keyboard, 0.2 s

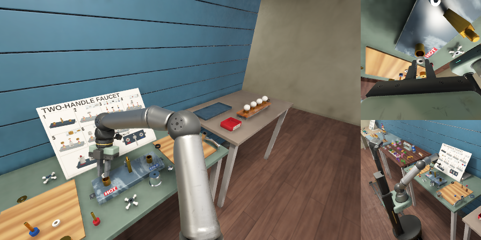R -329 498 418, -8 90 -42, 98 0 -19, 21. Base. Camera 595, 0 49 87, 100 0 0

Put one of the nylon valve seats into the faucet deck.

> a1 f6 x21
